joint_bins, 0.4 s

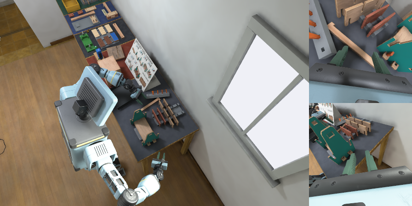R joints -3 106 -21 114 25 26 -131, 421 -371 192, 57 67 -47, 77 -64 1, 27. L joints 83 51 -93 95 -85 27 -19, 534 163 90, 35 -64 -69, -81 -58 13, 68. Torso joints 486. Base. Camera 165 -736 1791, 23 43 -87, 88 -48 0

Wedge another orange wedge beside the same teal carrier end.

128 128 128 128 128 128 128 62 138 123 121 113 92 133 208 157 128 128 128 128
